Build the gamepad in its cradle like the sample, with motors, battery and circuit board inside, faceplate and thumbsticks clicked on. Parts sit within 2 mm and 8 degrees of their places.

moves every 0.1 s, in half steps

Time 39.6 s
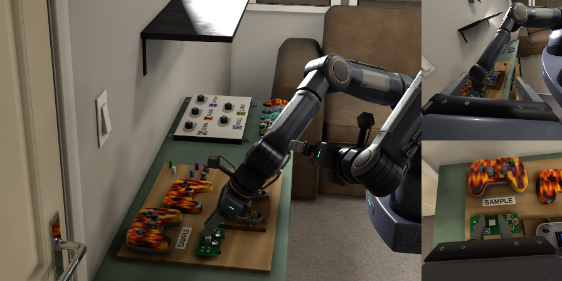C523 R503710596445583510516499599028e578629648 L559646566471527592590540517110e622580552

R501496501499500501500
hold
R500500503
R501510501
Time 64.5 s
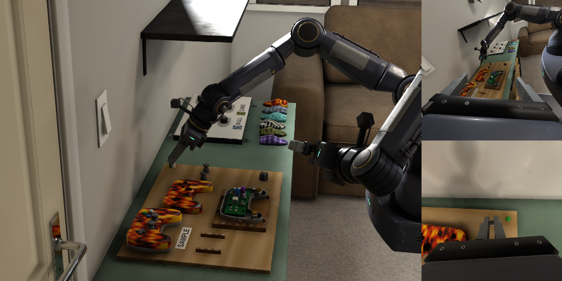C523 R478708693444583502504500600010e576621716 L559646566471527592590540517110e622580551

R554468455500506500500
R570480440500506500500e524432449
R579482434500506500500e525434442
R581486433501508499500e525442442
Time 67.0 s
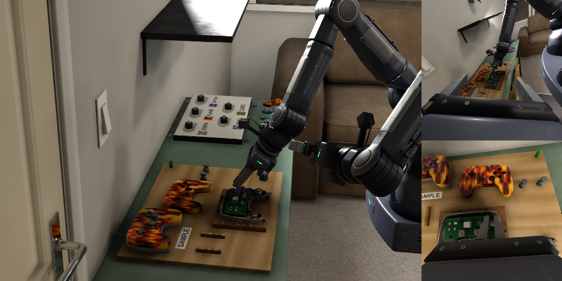C523 R523708652445583510517500598010e588596680 L560646566471526592590540517110e622580551

R501498501500502500508
hold
hold
hold
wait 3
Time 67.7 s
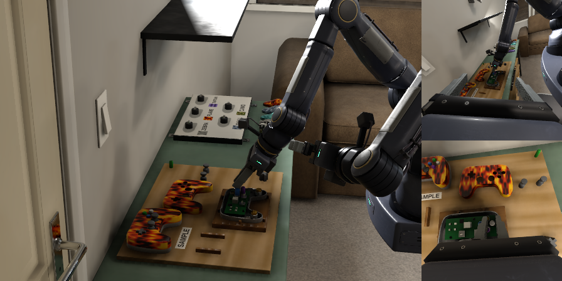C523 R523708652446583510518500598018e588596680 L559646566471526592590540517110e622580551

R503480503
R499464507500498500507
R479470527
R456484549500498500500
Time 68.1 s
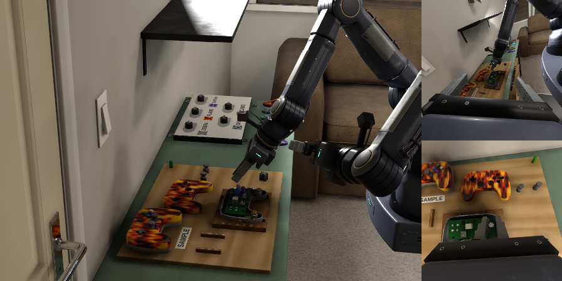C523 R521703654446583510517500598018e590594684 L560646566471526592590540517110e622580551

R441494568500498500500
R434496573499496501500
R432498576
R433500577501496501500
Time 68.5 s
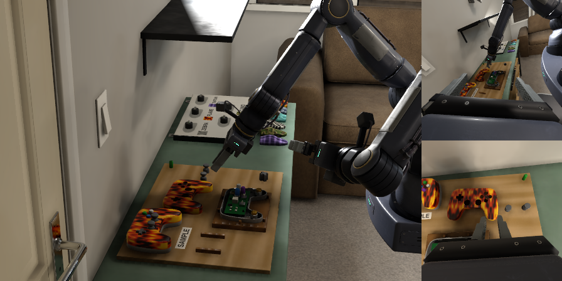C523 R507703670445583508515500599025e586598695 L559646566471526592590540517110e622580551

R436504574
R432506576499496501500
R432510576499496501500
R435514576
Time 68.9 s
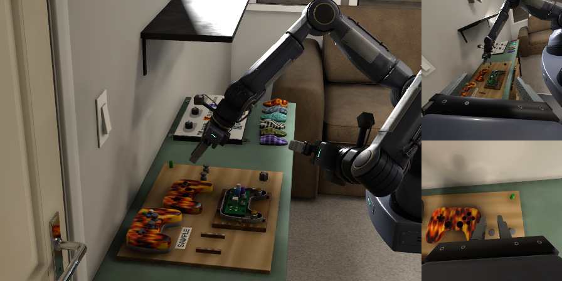C523 R492704686445583507513500599025e581607707 L559646566471527592590540517110e622580551

R434516573501496501500
R436518571
R447518562
R464512543499498501500
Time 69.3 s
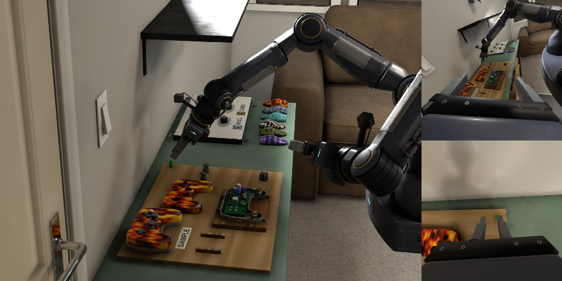C523 R480708700445583507511500599025e577621717 L559646566471527592590540517110e622580551

R481506524
hold
hold
R501496499
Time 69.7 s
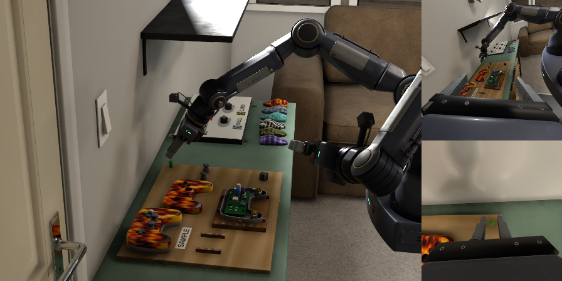C523 R476710705444583506510500599025e576624719 L560646566471527592590540517110e622580551

R501500499
R501514499
R501526501
R501526501
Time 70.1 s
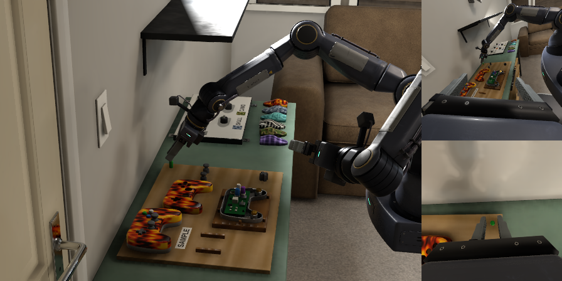C523 R476713704444583506510500599025e575626719 L560646566471527592590540517110e622580551

R501518501
R501508501
hold
hold
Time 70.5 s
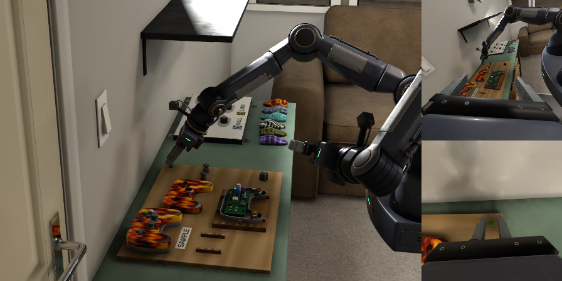C523 R476715704444583506510500599025e574627718 L560646566471527592590540517110e622580551

R503498500500500500475
hold
hold
hold
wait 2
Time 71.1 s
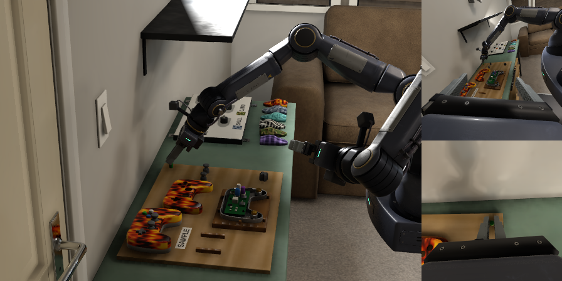C523 R476715704444583506510500599010e574627718 L560646566471527592590540517110e622580551

hold
hold
R501462501
R506432497
R524438473
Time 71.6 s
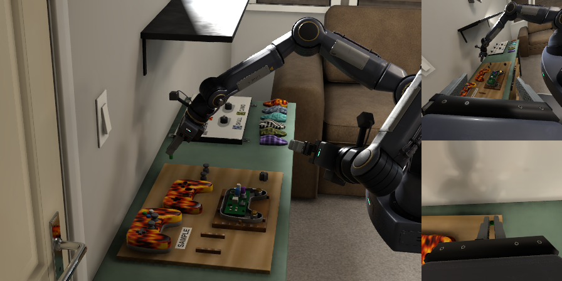C523 R476708704444583506510500599010e576623719 L559646566471527592590540517110e622580551

R543468450500502500500
R557480433
R564484426500504500500e518438447
R565486424e518444441
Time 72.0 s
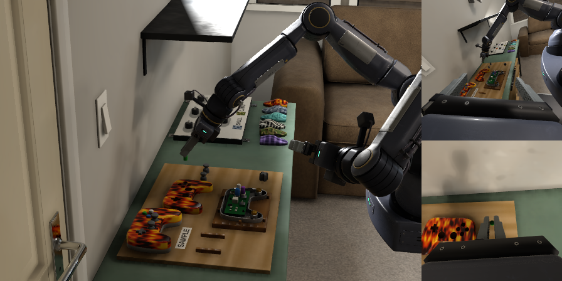C523 R489702688444583507512500599010e580610711 L560646566471526592590540517110e622580551

R565488424500504500500
R565490424
R567494423500504497500
R567498423500504497500
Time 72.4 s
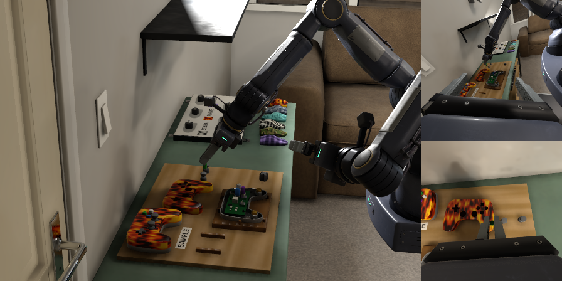C523 R503701671445583508515500599010e584600698 L560646566471526592590540517110e622580551

R567500423500504500500
R565504422
R564508426500504500500
R553508438
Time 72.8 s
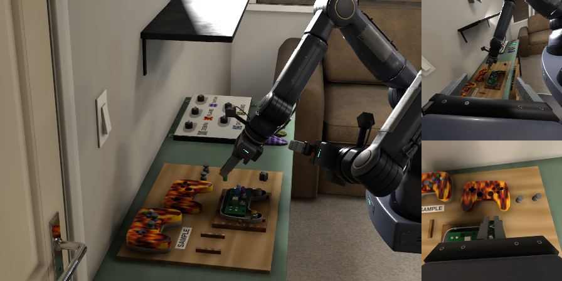C523 R516702654445583510517500598010e588596685 L560646566471526592590540517110e622580551

R540506455
R522504479
R508502494
hold
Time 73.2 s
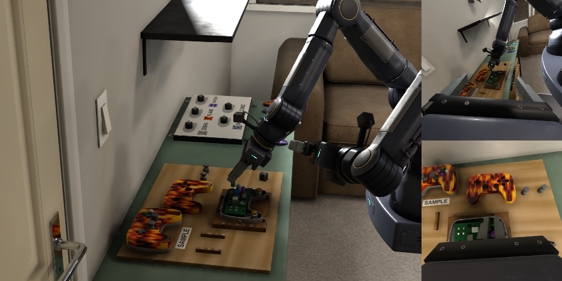C523 R519703650445583510518500598010e589595681 L559646566471527592590540517110e622580551

R501498501
R503500503
R504512501
R503524500
R501522501
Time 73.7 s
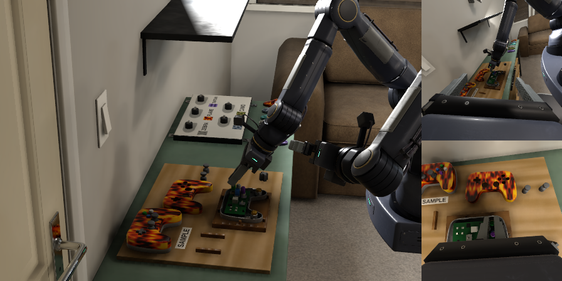C523 R520706649445583510517500598010e587597679 L560646566471527592590540517110e622580551

R501512501
R501508501
R501504501
hold
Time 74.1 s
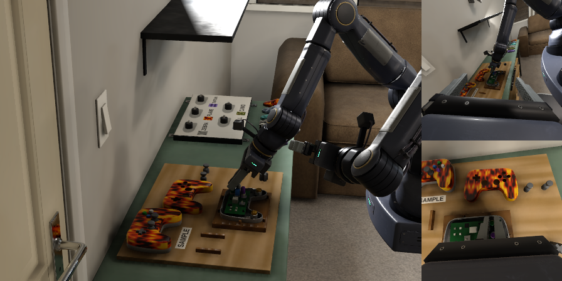C523 R520708649445583510517500598010e586598678 L559646566471526592590540517110e622580551

hold
R503500503500502500510
R503500503500502500508
hold
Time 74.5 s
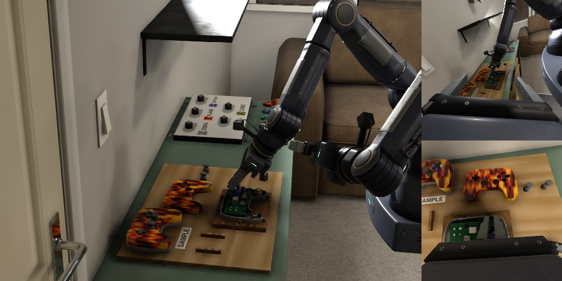C523 R520708650445583511518500598015e586598678 L560646566471526592590540517110e622580551

hold
hold
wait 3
R503480500
R504464504500498500519
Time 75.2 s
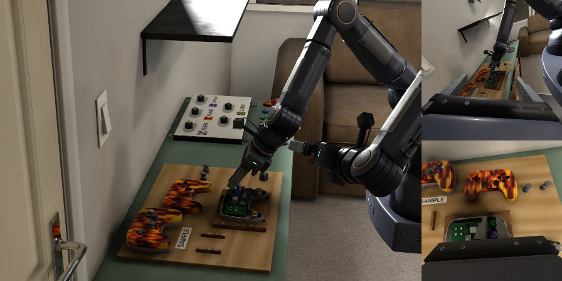C523 R520706649445583510518500598018e587597679 L559646566471526592590540517110e622580551

R518470525498488496500
R534488549498480490500
R544502564499472486500
R549508571501470484500
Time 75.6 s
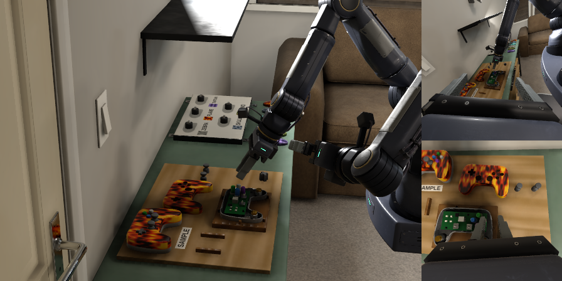C523 R527704660451587501502499600035e592592691 L560646566471526592590540517110e622580551

R552512574501468484500
R553514572501468484500
R552518574502468483500
R551520572503470484500
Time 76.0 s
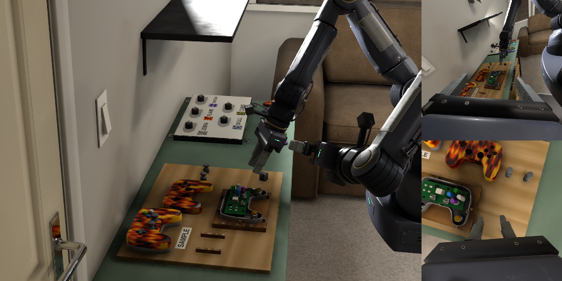C523 R538707676463592492479500598037e597592710 L560646566471526592590540517110e622580551

R543520560504474487500
R532516545502480491500
R518510525503488494500
hold
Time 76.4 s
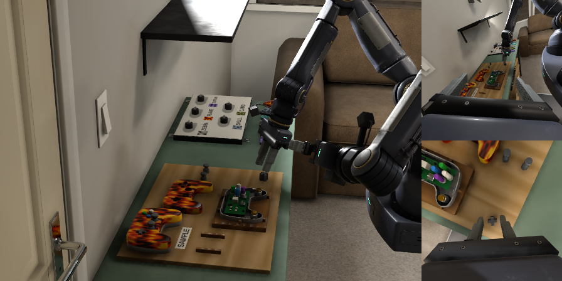C523 R544710683469595489467500594037e600594721 L560646566471527592590540517110e622580551

hold
R501498501
hold
R501502501
R501514501
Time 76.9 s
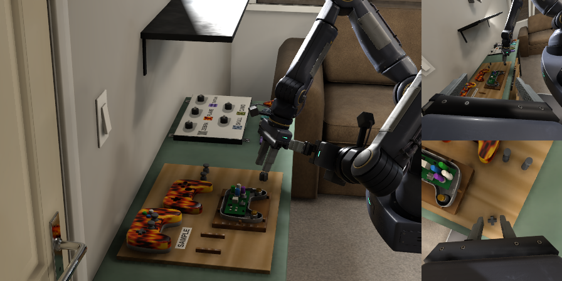C523 R544710683469595489467500594037e600594721 L560646566471527592590540517110e622580551

R501526501
R501524501
R501516501
R503508500
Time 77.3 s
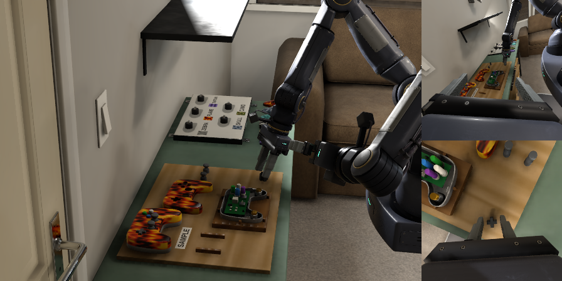C523 R544715684469595489467500594037e597596720 L559646566471527592590540517110e622580551

hold
hold
R501498501500500500463
hold
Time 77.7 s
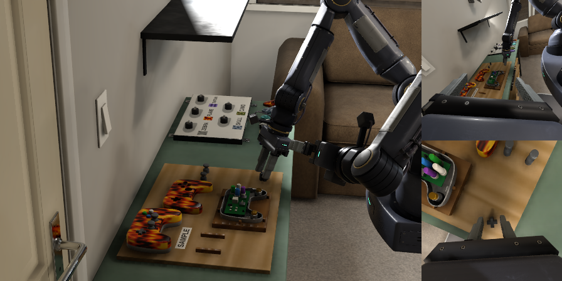C523 R544716683469595490467500594037e596596719 L560646566471527592590540517110e622580551

hold
hold
hold
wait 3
R501464501
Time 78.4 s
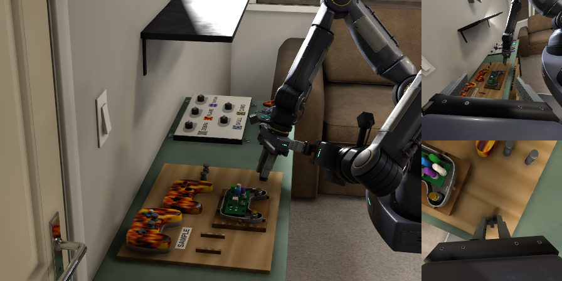C523 R544716683469595490467500594023e596596719 L560646566471527592590540517110e622580551

R498432496499502501500
R488440468499508501500
R475468438500516500500
R466480415501522499500
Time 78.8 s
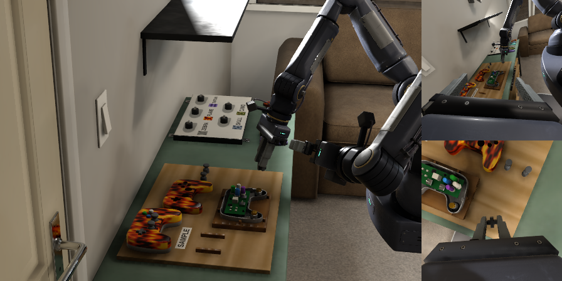C523 R541705677468594491473500596023e600593718 L560646566471527592590540517110e622580551

R461482406500526500500
R462480401499526501500
R462480404499526501500
R461486406500526500500
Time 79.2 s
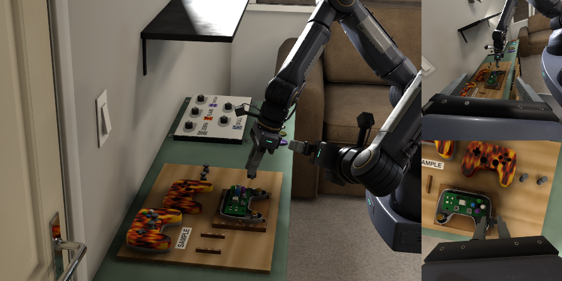C523 R532701656468595497492500600023e591594701 L559646566471527592590540517110e622580551

R461496406500524500500
R461506403499524501500
R463512407499524501500
R471510425499520501500
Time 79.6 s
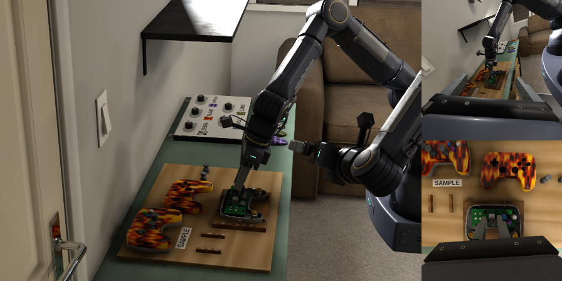C523 R522702635468595504511500599023e582602683 L559646566471527592590540517110e622580551

R479508446499514501500
R490504472500508500500
R498500493
hold
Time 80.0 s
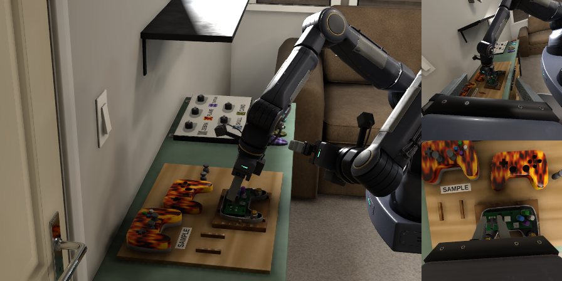C523 R519703627469595506518500598023e580607676 L559646566471527592590540517110e622580552

hold
hold
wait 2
R503512503
R503526503e496508486
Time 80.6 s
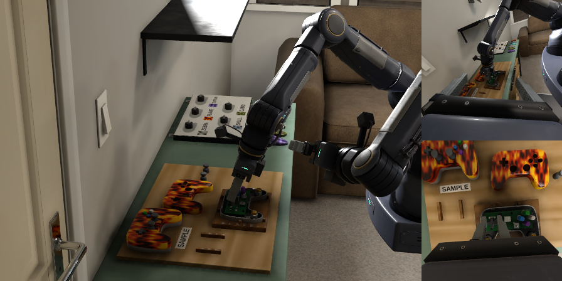C523 R519705627468595506518500598023e580607675 L560646566471526592590540517110e622580551

R501524501e496508486
R503512500e498506493
R501506501e499504499
R503504503e499504499
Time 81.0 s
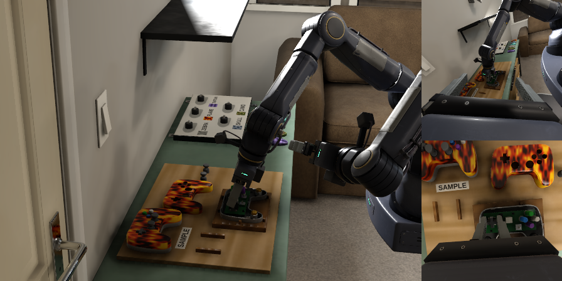C523 R519708627468595506518500598023e579608673 L560646566471526592590540517110e622580551

Re497502500
hold
hold
hold
R501498501500500500510
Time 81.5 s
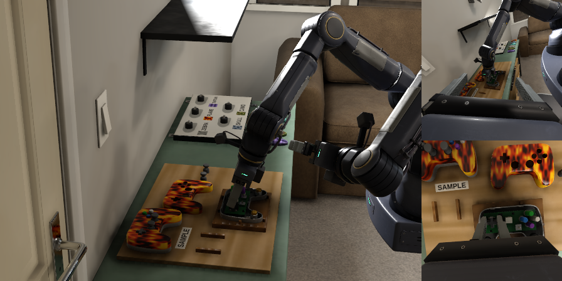C523 R519709627468595506518500598023e579608674 L559646566471526592590540517110e622580551

R501498501499500501507
hold
hold
hold
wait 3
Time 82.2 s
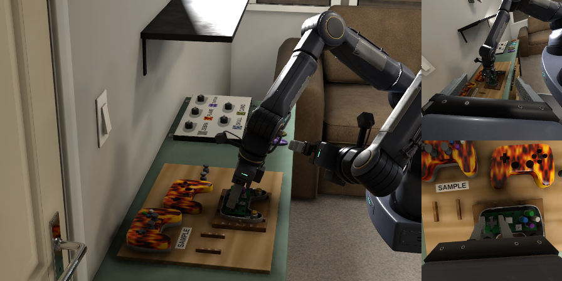C523 R519709627468595505518500598030e579608674 L559646566471526592590540517110e622580551

R501482501
R500468503501498501540
R492472509501488501540
R484488515500476503540
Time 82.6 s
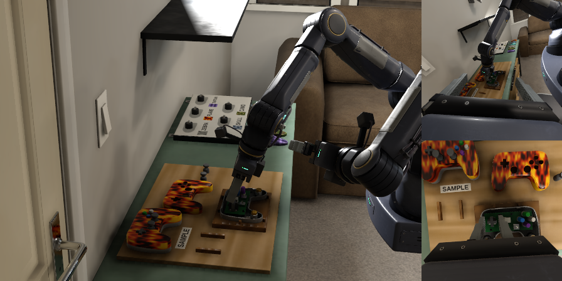C523 R518704628467594505514500599030e580606676 L560646566471526592590540517110e622580551

R476496524500470503540
R473498524500466503540
R471498523499464504534
R473500524499464504500
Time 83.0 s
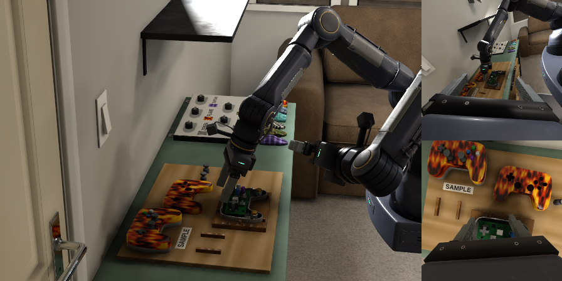C523 R512704632465594496489500599083e578608685 L559646566471526592590540517110e622580551

R474500523499466504500
R473500524497464506500
R474500523497464506500
R476502524499464504500
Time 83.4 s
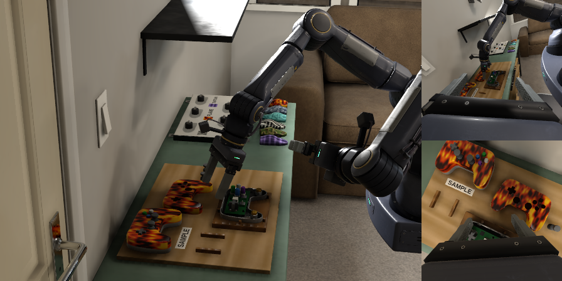C523 R507704637464592487466500594088e575612695 L559646566471526592590540517110e622580551

R474502523499466504500
R473502524497464503500
R474504523497464503500
R476506524497464503500
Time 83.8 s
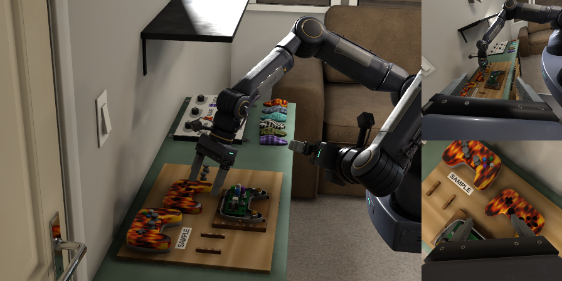C523 R500705642467591475440500580088e573621705 L559646566471527592590540517110e622580551

R477506522497464503500
R476504524496464504500
R476506524496464504500
R476508524497464503500
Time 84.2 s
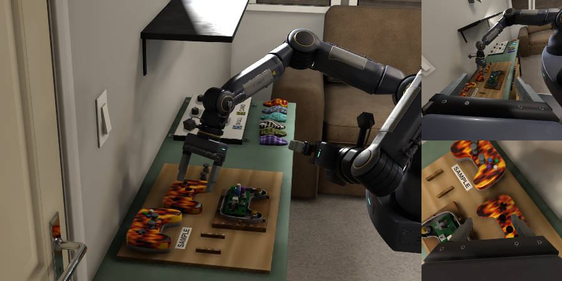C523 R494707647473590465421500561088e571632713 L560646566471527592590540517110e622580551

R476508524497464503500
R477508522496466502500
R479508524496464502500
R479510524496464502500
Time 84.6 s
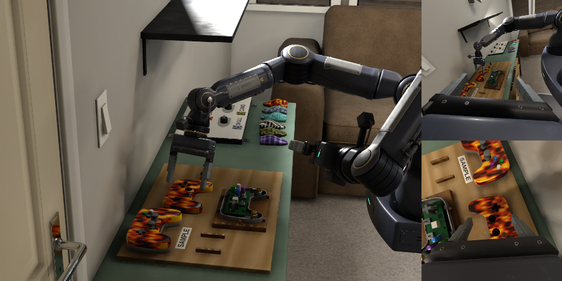C523 R489709652483588456407501538088e568643713 L559646566471527592590540517110e622580551

R483508522497472503500
R489506515499480501500
R495502509499488501500
hold
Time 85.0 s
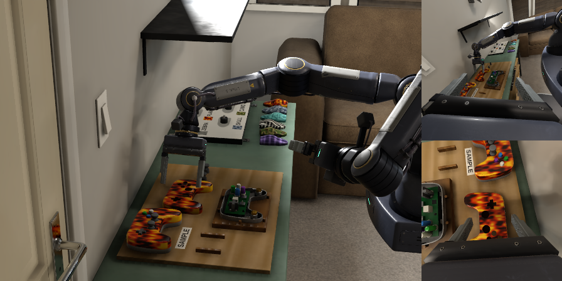C523 R486711655489587452402500522088e566650708 L559646566471527592590540517110e622580551

hold
hold
R501520501
R501540499500502500500
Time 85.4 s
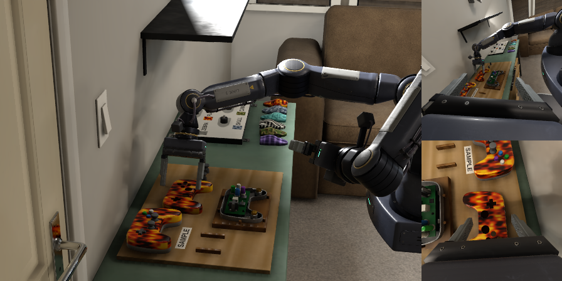C523 R486712655489587452402500522088e566651708 L560646566471526592590540517110e622580551

R501538499
R501520501
R503508503
hold
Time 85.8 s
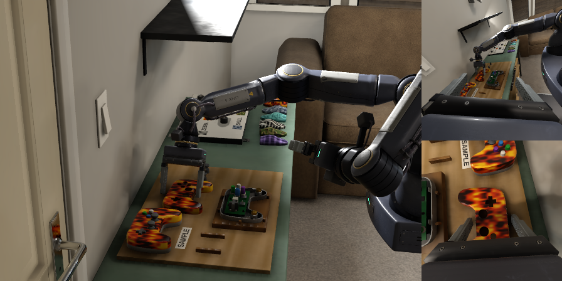C523 R486718655489587452403500523088e566654708 L560646566471526592590540517110e622580551

hold
R501498501500500500460
R501498501500500500460
R503498500500500500460
hold
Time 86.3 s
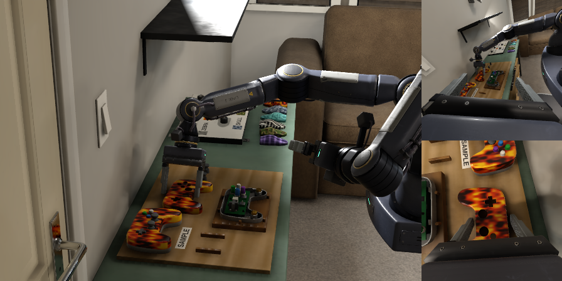C523 R486718655489587453403500523082e566654707 L559646566471526592590540517110e622580551

R501498501500500500460
R501498501500500500490
R504498501500500500490
R504498501500500500490
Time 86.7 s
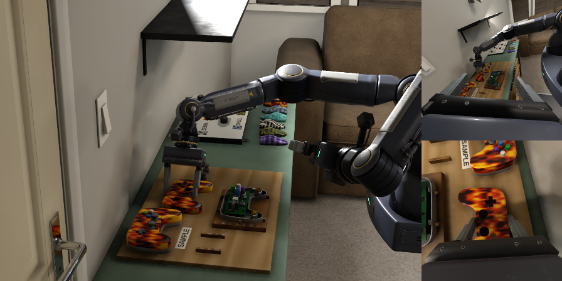C523 R486718655489587453403501523070e566654707 L559646566471526592590540517110e622580551

hold
hold
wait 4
R501462501
R506430500
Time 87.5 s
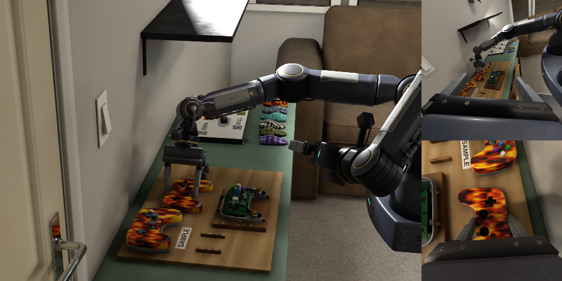C523 R486718655490587453403501523070e566653708 L559646566471527592590540517110e622580551

R529434489
R554462476499498501500
R569472471499496501500e521450546
R579470466500496500500
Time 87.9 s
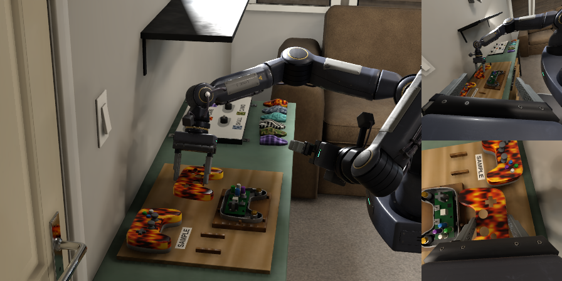C523 R495705650489587452402500522070e569642716 L559646566471526592590540517110e622580551

R583478464500496500500
R582490463499496499500
R582498463499496499500
R579502463500496500500
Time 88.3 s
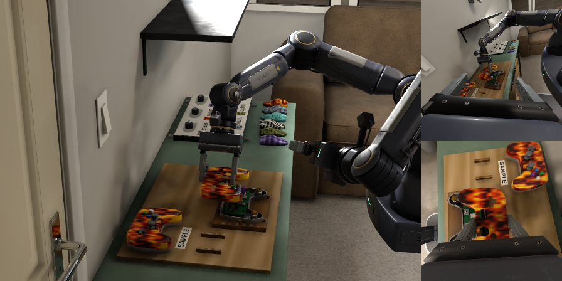C523 R510702643490587452402500520070e574633722 L560646566471526592590540517110e622580551

R566510471
R548516479
R525512490499498499500
hold
